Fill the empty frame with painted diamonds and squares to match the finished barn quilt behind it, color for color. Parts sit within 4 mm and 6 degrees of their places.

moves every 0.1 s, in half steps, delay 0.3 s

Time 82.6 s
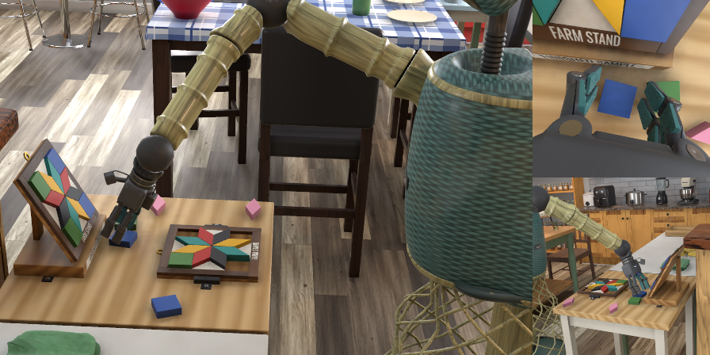C525 R420749695457590509521500598061e508625762

R500468498
R508452500500498500500
R526456502500496500500
R544466504500492500500
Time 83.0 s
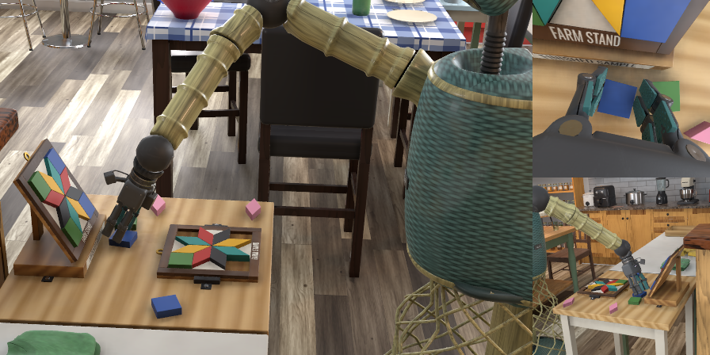C525 R420749695458590509521500598053e509625762

R564474507500490500500
R580478508500490500500
R592486511500490500500
R594496512500490498500
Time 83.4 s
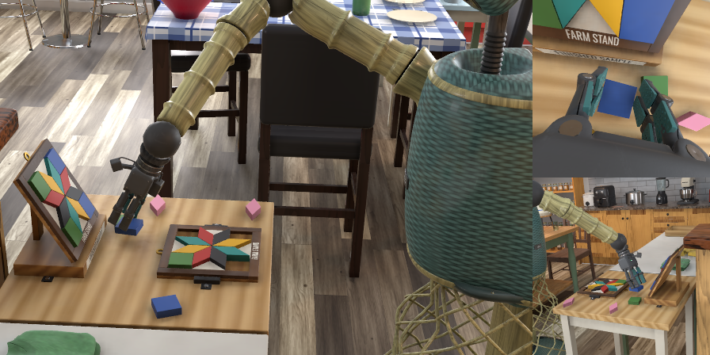C525 R427739695457590507516500599053e515616768

R590508511500488498500
R578516508500490498500
R562522506500490498500
R542520504500492498500
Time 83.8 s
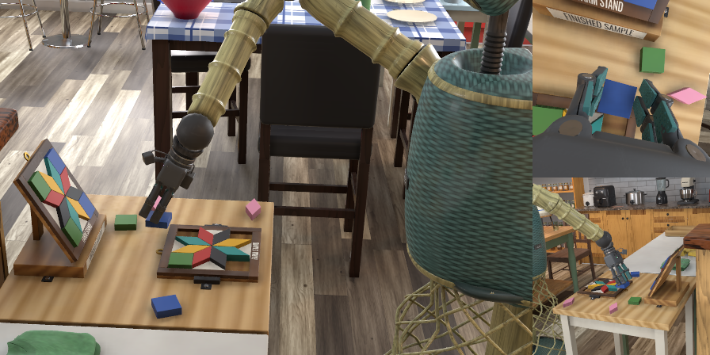C525 R446737698456590504509500600053e522608775

R520512503
hold
hold
R500500498
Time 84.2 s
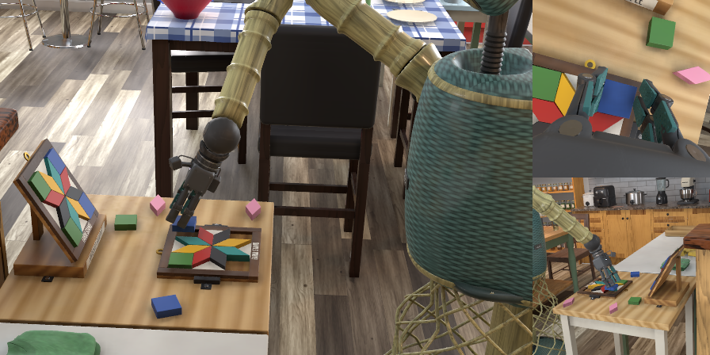C525 R458741699456590501502500600053e523609779

R502504500
R501508502
R501510502
R500510500
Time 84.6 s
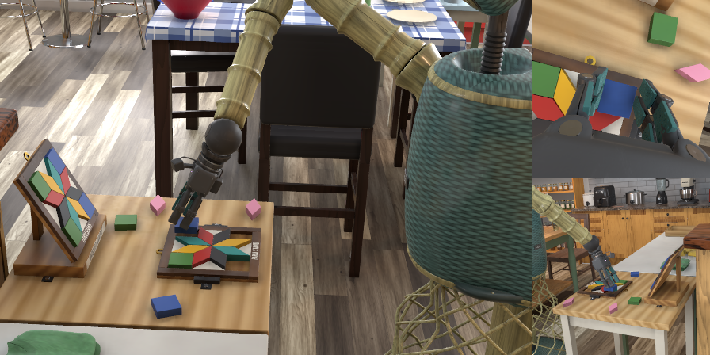C525 R459742699457590501502500600053e523609779

R501508496
R504508493
R504508493
R501510496
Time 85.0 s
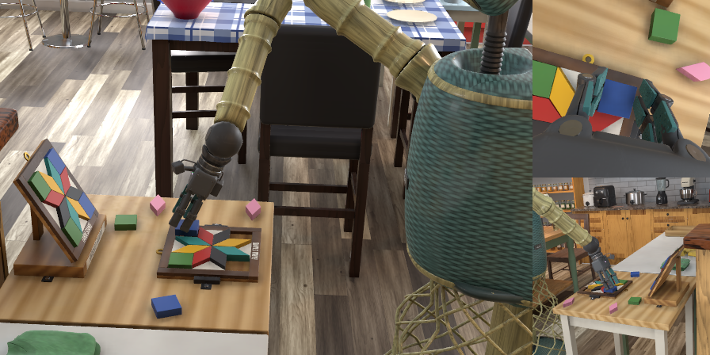C525 R459744699457590501502500600053e522610779

R500510500
R500508500
R500502500
hold
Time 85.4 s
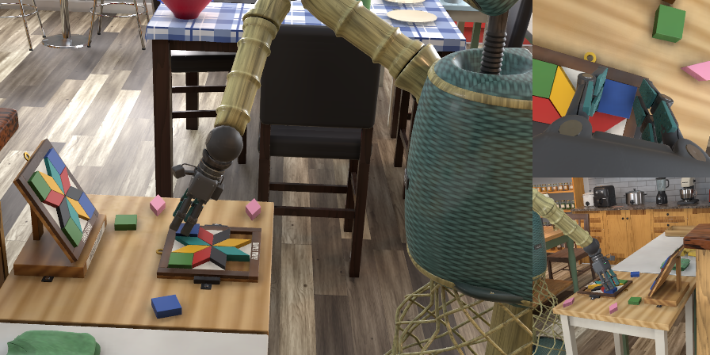C525 R459746699457590501502500600053e521612778

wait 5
R500500500500500500513
hold
hold
hold
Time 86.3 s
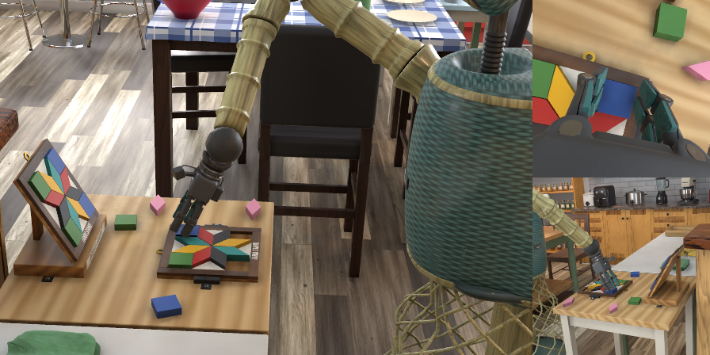C525 R459746699457590501502500600055e521612778

R500498498
R500488498
R500474500
R488466506500500502503
R470468514500498500503
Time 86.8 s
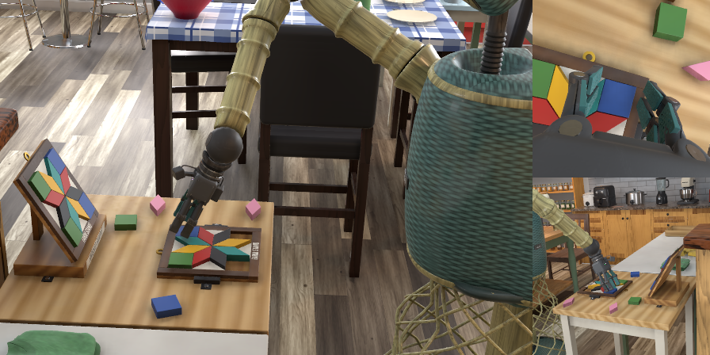C525 R459746699457590501502500600066e521611778

R447474523500496500500
R427478530500496500500
R416486536500494500500
R411494539500494500500
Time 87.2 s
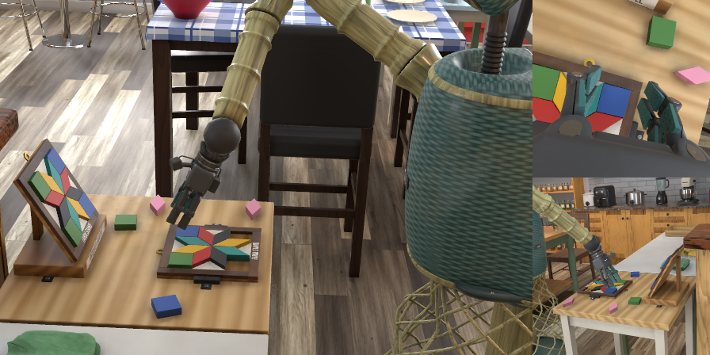C525 R455739701456590500501500600069e524608780

R411504539500494500500
R416514536
R429520531500496502500
R447526523500496502500
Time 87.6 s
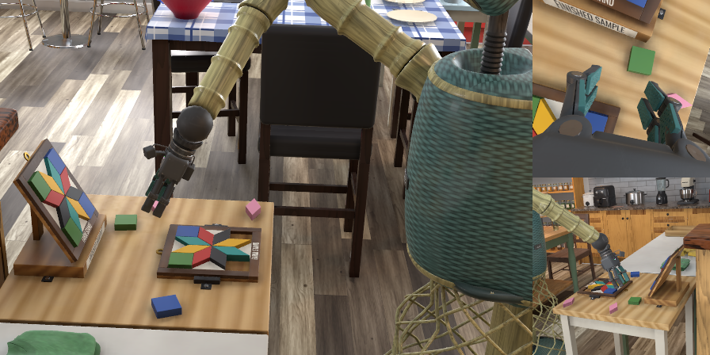C525 R436737709457590499497500600069e522613783

R470518514
R489508504501498502500
hold
hold
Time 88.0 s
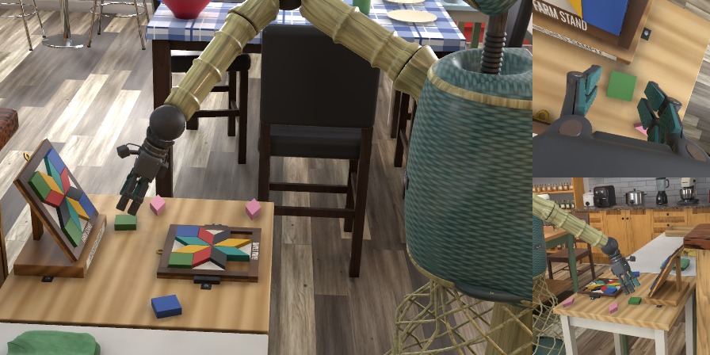C525 R422742715457590497494500600069e519621784

R490520500
R480540499
R482540498
R493524496500498500500
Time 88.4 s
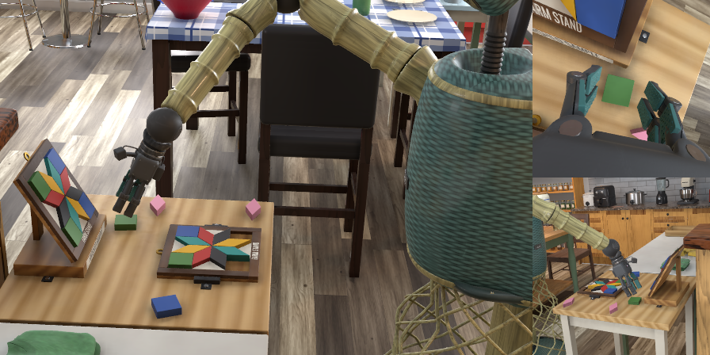C525 R421742715456590497493499600069e518622783

R500508498
hold
hold
R500500500500500500474
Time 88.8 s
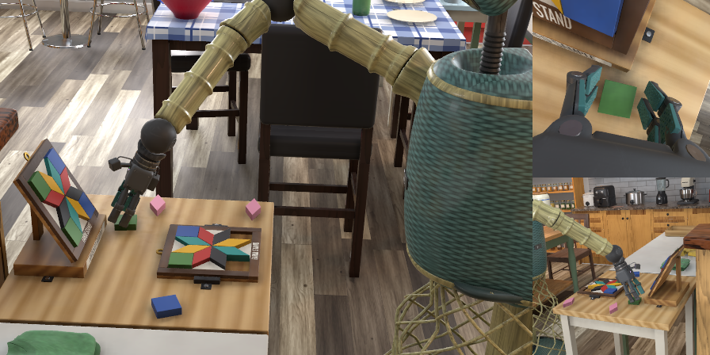C525 R418750715457590497492500600069e515626781

R500498500
hold
hold
R500496500
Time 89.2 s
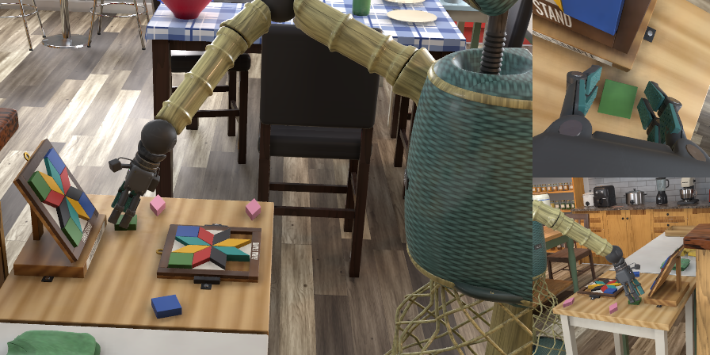C525 R418750715456590497492500600057e515626781

R500474500
R503454497
R517456488500502500500
R536474476
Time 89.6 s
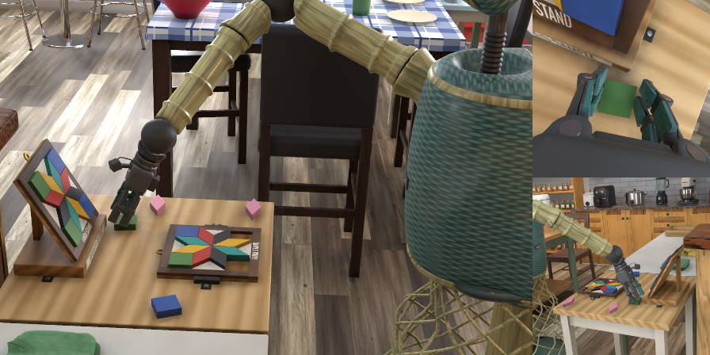C525 R418749715457590497492500600053e516625782

R554482461500504500500
R569484450
R581482443500504500500
R586486440500504498500
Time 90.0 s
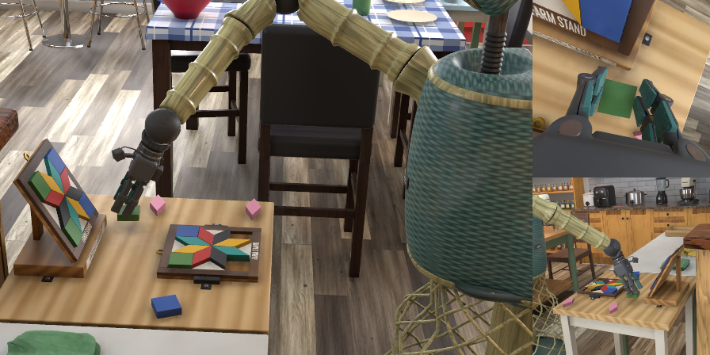C525 R422742712456590497493500600053e518620782

R586490440500504498500
R588492440
R590494439500504498500
R588496438
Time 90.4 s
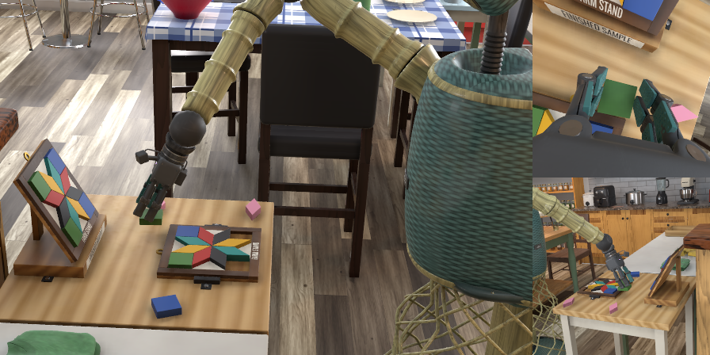C525 R441738699456590499497500600053e521610775

R586500438500504500500
R586504438
R588506438500504498500
R588508438500504498500
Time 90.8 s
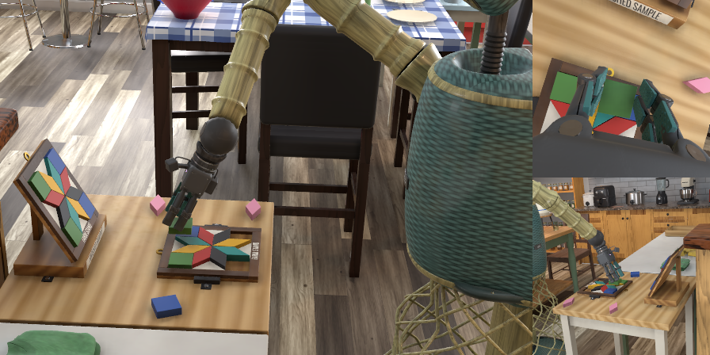C525 R461737686456590500499499600053e521604767

R583510441
R576512448500504500500
R559514458
R542516471498502500500
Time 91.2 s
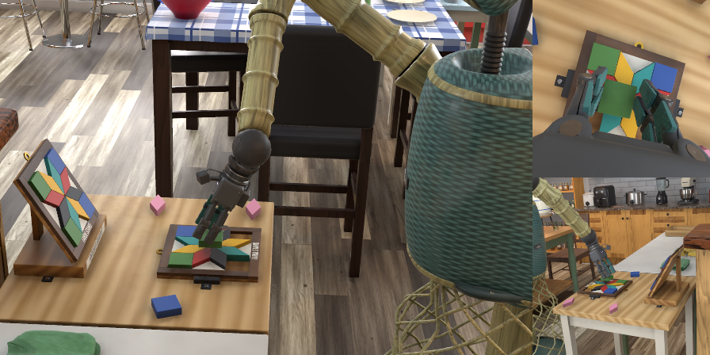C525 R480738672456590502502499600053e519602755

R524512485
hold
R500498500500500498500
hold
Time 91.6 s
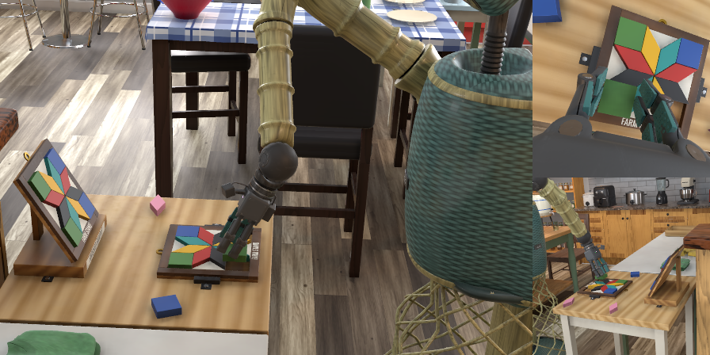C525 R491742664456590502504500600053e517604747

hold
hold
R500504500
R499508498
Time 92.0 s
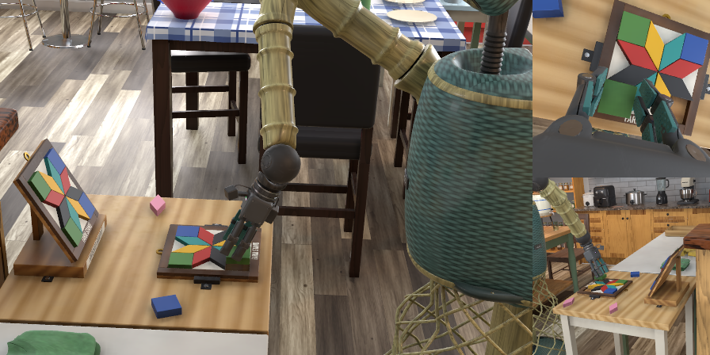C525 R492742664457590502504500600053e517604747

R499510498
R500508500
R501508502
R499510504
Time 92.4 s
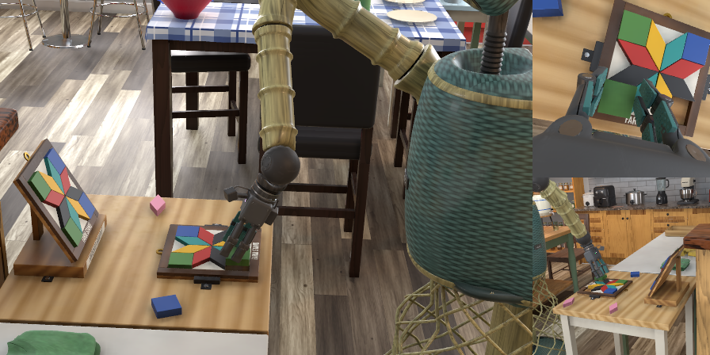C525 R491743664457590502504500600053e516605747

R499512504
R500512502
R500508500
R500502498
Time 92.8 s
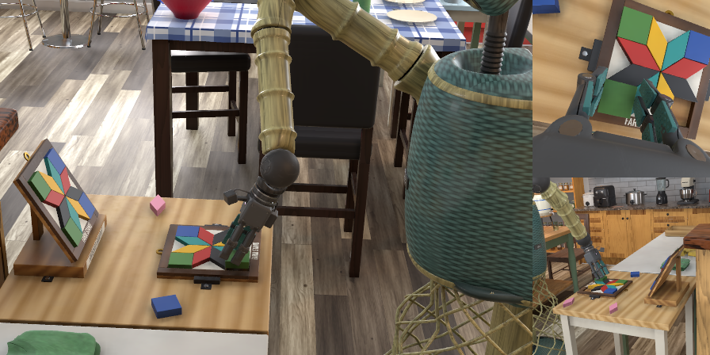C525 R491745665457590502504500600053e515606747

hold
hold
R500498500500500500513
hold
hold
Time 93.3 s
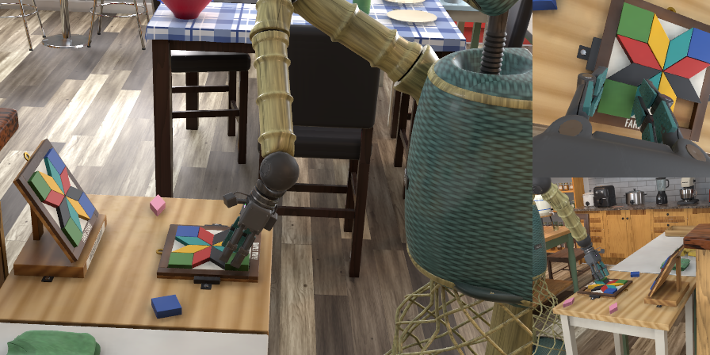C525 R491746665457590502504500600053e514607747

hold
hold
R500490500
R500476500
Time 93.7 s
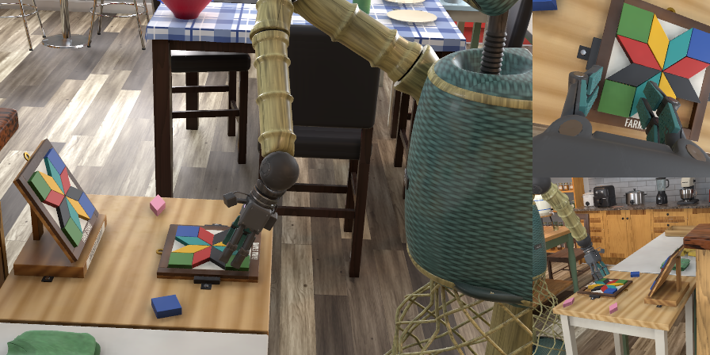C525 R491746665457590502504500600066e514607747

R494468488500498500503
R482472473500492500503
R465478455500486500500
R451480439500482500500
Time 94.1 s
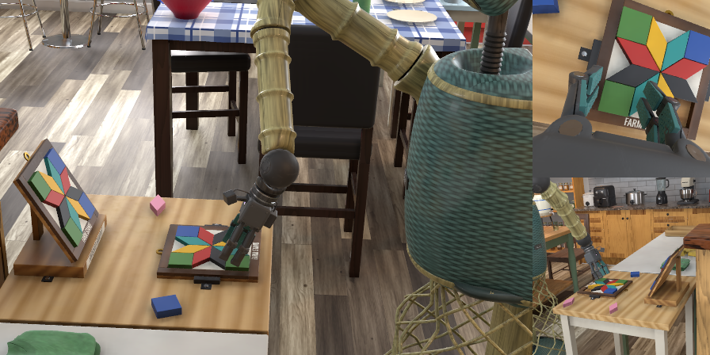C525 R491743664457590502504500600066e516604747

R443484427500480500500
R437488419500480500500
R434496415500480500500
R435504417500480500500
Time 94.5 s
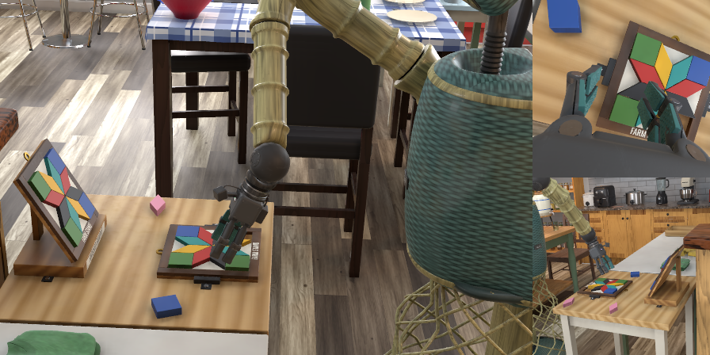C525 R483738654457590497493500600069e516604742

R437510419498480501500
R442514425498482501500
R451518437498482501500
R464524451500484502500
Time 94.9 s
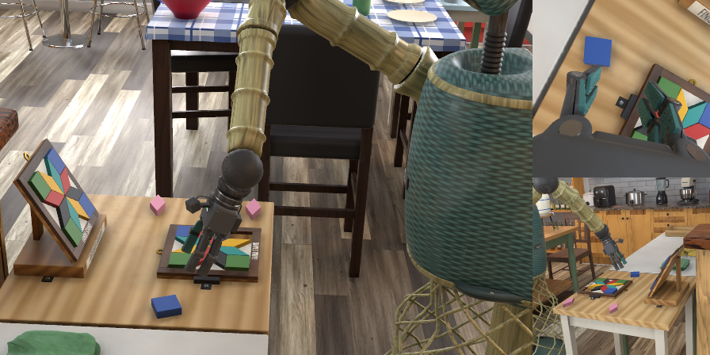C525 R468738635458590492478499598069e511611731

R478518472500490502500e490522479
R491508488e496508491
R499500498498498500500
hold
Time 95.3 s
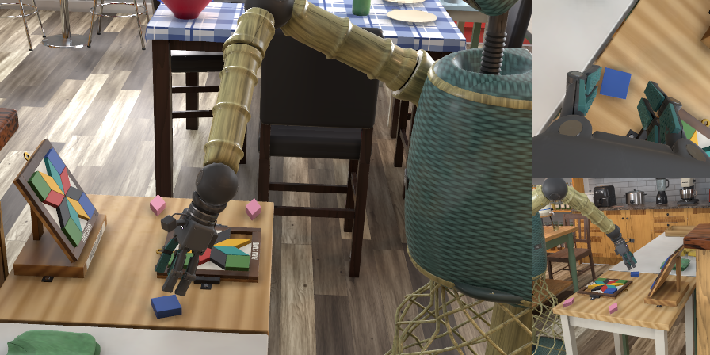C525 R459742623459590486467499594069e507619724

hold
hold
hold
hold
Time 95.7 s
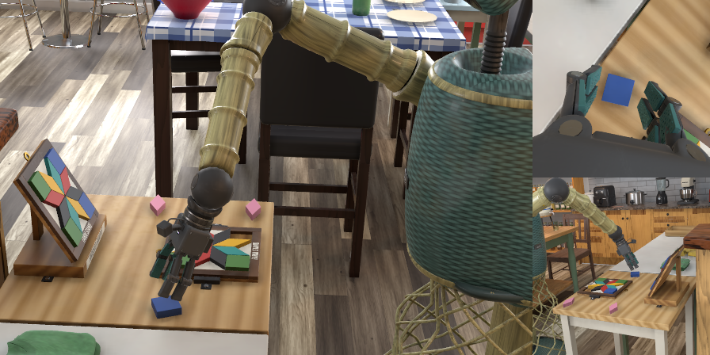C525 R458742622460590485465500594069e507619725

R501500502
hold
hold
R498504500
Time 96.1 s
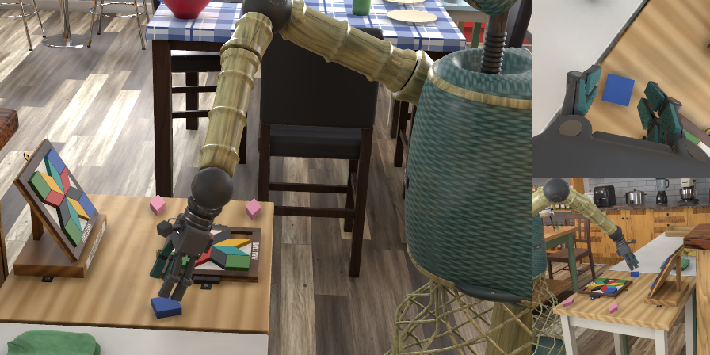C525 R458742622460590485465500594069e507619725

R489522495
R481538492
R485536494
R490522498
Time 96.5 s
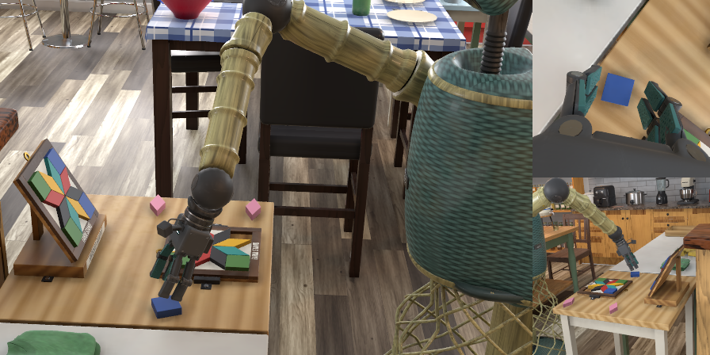C525 R457744622460590485465500594069e506621724

R498508500
R500502500
hold
R500500500500500500474
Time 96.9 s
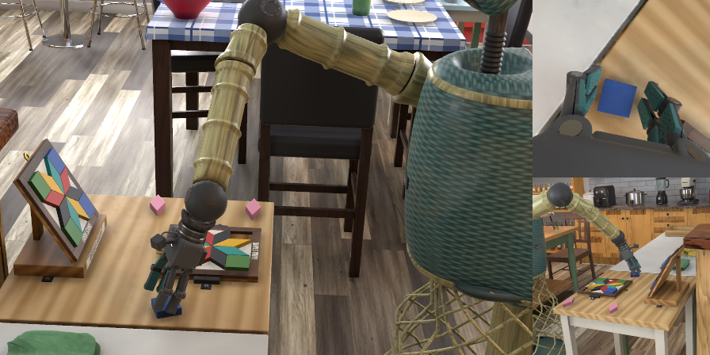C525 R455750621460590485465500594069e504625722

hold
hold
hold
R500496500
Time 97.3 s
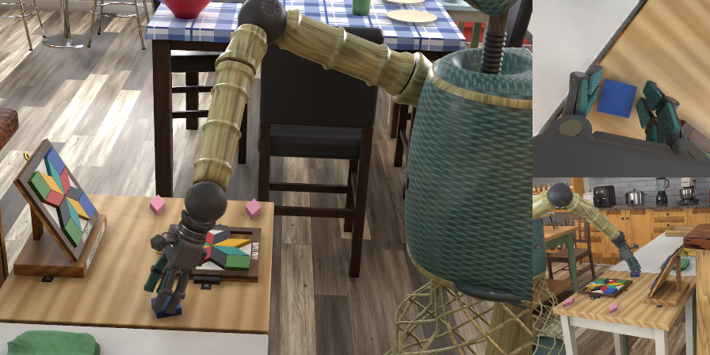C525 R455750621460590485465500594053e504625722

R502474500
R503454503
R510458517500504500500
R519474535500508500500
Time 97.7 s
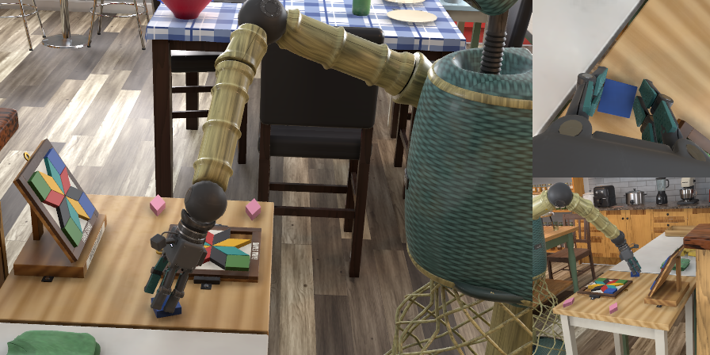C525 R455749621460590485465500594053e504625722

R526480555500510500500
R537482572500512498500e522458546
R542484586502512499500
R545486591502512500500
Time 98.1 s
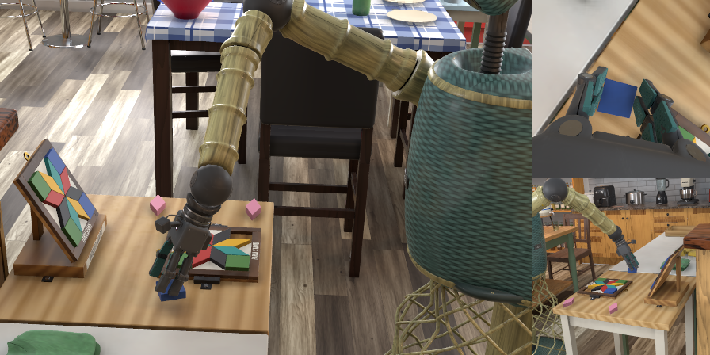C525 R459741628459590487470500595053e508617729

R545490591500512500500
R546492593500512498500
R546496593500512498500
R546496593502512499500
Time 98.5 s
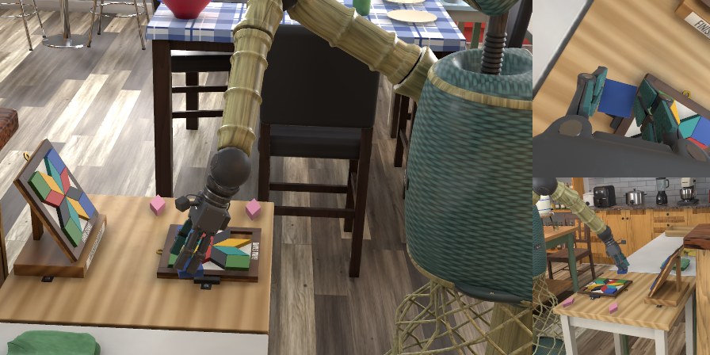C525 R468738648457590490479500598053e514608743

R546500593502512499500
R545502591502512500500
R544508592500512500500
R545510591500512498500
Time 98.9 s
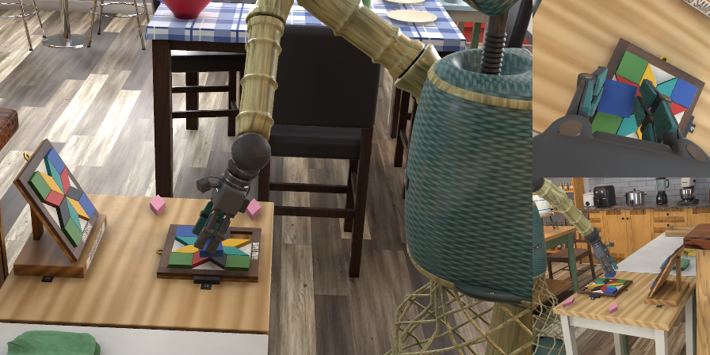C525 R478737668457590494487500599053e520603758

R543510588502512499500
R539512579502512500500
R531516563502512500500
R521516544500510498500
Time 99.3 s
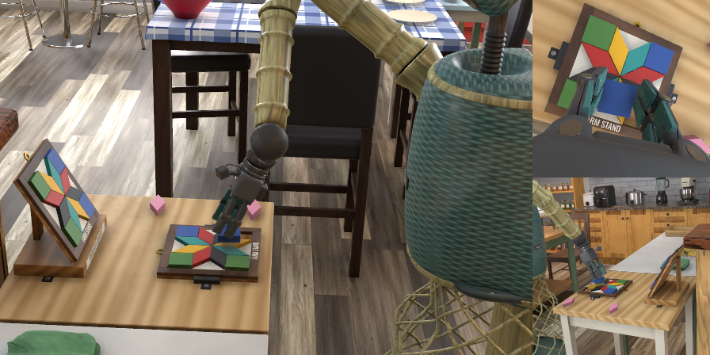C525 R488738688457590498496500600053e526602774

R511510523
hold
R502500499502500500500
R500500498
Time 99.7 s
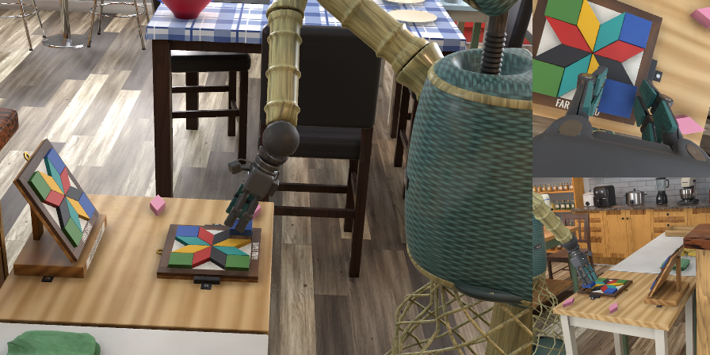C525 R493741698457590501503500600053e528604782

hold
R502504500
R502508500
R502510500
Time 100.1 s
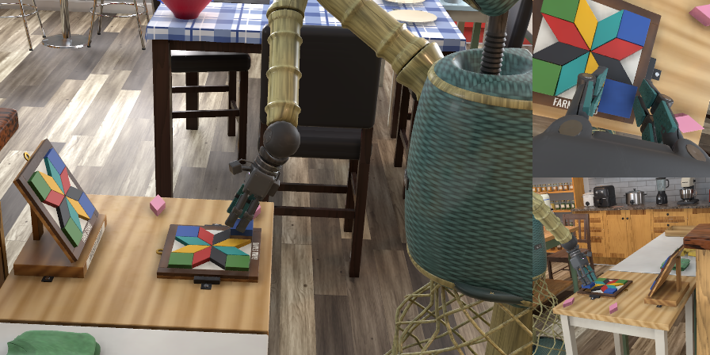C525 R493741698457590501503500600053e528604782

R500510500
R499508498
R497508495
R497508495
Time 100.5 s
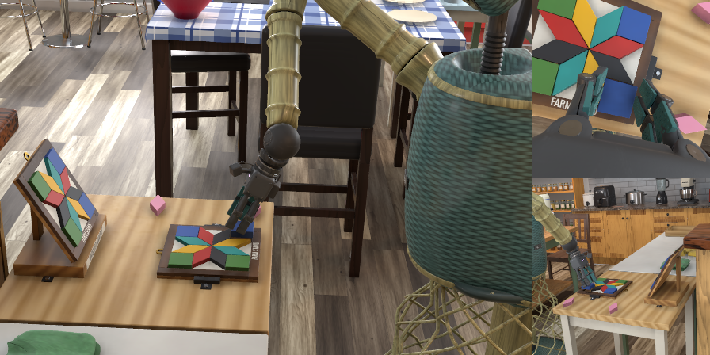C525 R493743698457590501503500600053e527606782

R499510498
R500510500
R500506500
R500498500
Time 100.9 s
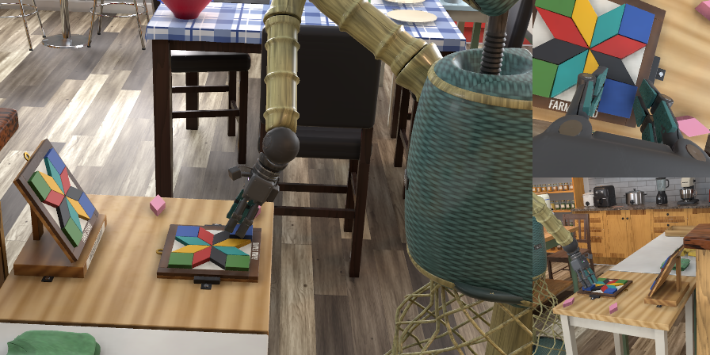C525 R493745698457590501502500600053e525607781

hold
hold
hold
hold
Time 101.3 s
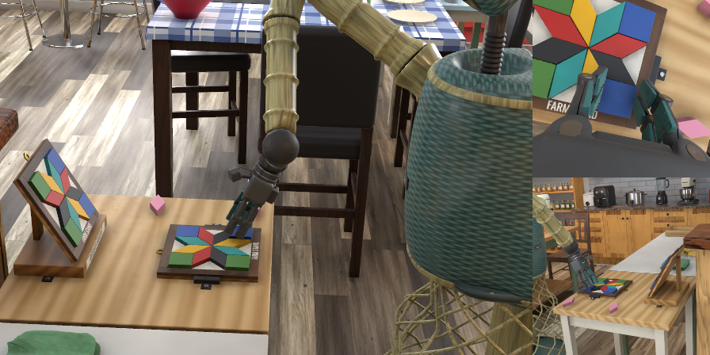C525 R493746698457590501502500600053e525608781

hold
R500492500
R500486500
R500482498
R500480498
